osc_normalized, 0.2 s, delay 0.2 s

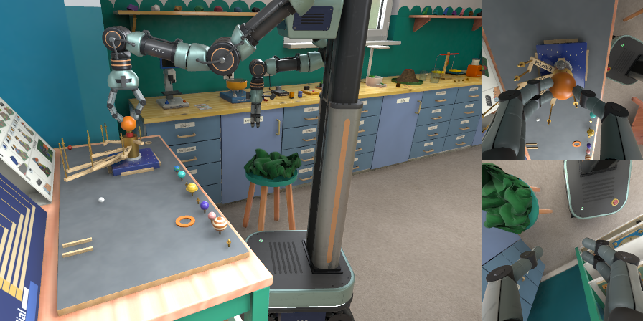R 175 -255 46, 0 -3 -100, 13 99 -3, 60, tips 0 -39 146, 12 38 146, -12 38 146. L 620 153 183, 0 0 -100, -95 -31 0, 29, tips 0 24 145, 12 -22 146, -12 -23 146. Base. Camera 291 1215 477, -3 -92 -39, -100 3 1

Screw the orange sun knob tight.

[0.000, 0.000, 0.000, 0.000, 0.000, 0.000, 0.05, 0.000, 0.000, 0.000, 0.000, 0.000, 0.000, 0.000, 0.000, 0.000, 0.005, 0.003, 0.001, -0.001, -0.003, -0.699, 0.78, 0.000, 0.000, 0.000, 0.000, 0.000, 0.000, 0.000, 0.000, 0.000, 0.000, 0.000, 0.000]
